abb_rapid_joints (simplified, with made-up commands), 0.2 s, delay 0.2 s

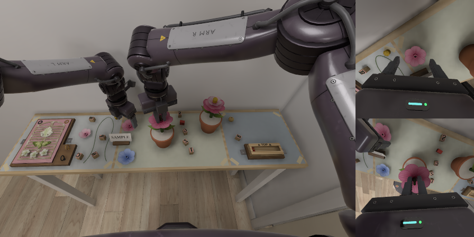R joints 111 -3 -116 77 -68 27 148, 498 52 164, -1 0 -100, 38 -92 0, 14. L joints 98 27 -125 72 -61 16 104, 579 212 48, 0 -1 -100, -56 -83 0, 81. Torso joints 727. Base. Camera 133 0 631, 61 -1 -79, -2 -100 0
T_ROB_R: MoveAbsJ [111.3,-2.8,-115.9,77.2,-68.4,26.6,147.8], v10, fine, tool0;
T_ROB_R: g_MoveTo 13.6;
T_ROB_L: MoveAbsJ [98.3,26.5,-125.3,72.1,-61.0,16.3,103.9], v10, fine, tool0;
T_ROB_L: g_MoveTo 80.8;
Set_torso [726.9];
Set_base [0.0,0.0,0.0];

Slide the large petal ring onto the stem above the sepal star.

T_ROB_R: MoveAbsJ [111.2,-2.7,-115.8,77.4,-68.2,26.2,148.0], v10, fine, tool0;
T_ROB_R: g_MoveTo 28.6;
Set_base [0.1,0.0,0.0];
